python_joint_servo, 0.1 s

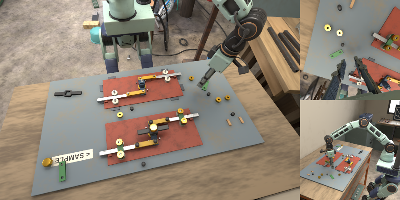R joints -19 49 23 75 -20 68 4, 502 301 103, -11 -10 -99, 66 -75 0, 33. Torso joints 322. Base. Camera 863 -27 615, -51 12 -85, 20 98 2
arm.servo_j([-0.340, 0.858, 0.403, 1.310, -0.342, 1.194, 0.065])
arm.gripper.move(0.033)
torso.move(0.322)
base.move(0.000, 0.000, 0.000)

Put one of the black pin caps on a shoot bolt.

arm.servo_j([-0.386, 0.879, 0.371, 1.296, -0.326, 1.051, 0.228])
